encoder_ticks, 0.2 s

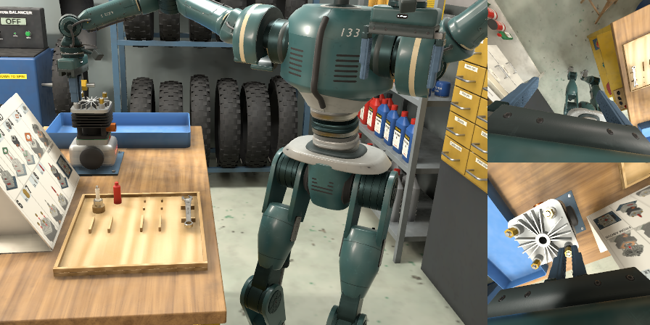R joints 20 110 -52 67 -58 71 23, 235 -728 231, 0 0 -100, 90 43 0, 12. L joints -16 135 42 114 -44 87 -134, 346 233 440, 0 0 -100, 0 -100 0, 110. Torso joints 459. Base. Camera 1278 452 617, -81 -46 -36, -51 86 3
2271,3305,1452,2805,1388,2859,2307,12,1867,3582,2521,3348,1549,3038,523,110,459,0,0,2048

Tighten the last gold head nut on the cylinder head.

2223,3318,1462,2803,1428,2845,2609,0,1868,3581,2521,3349,1549,3038,524,110,459,0,0,2048
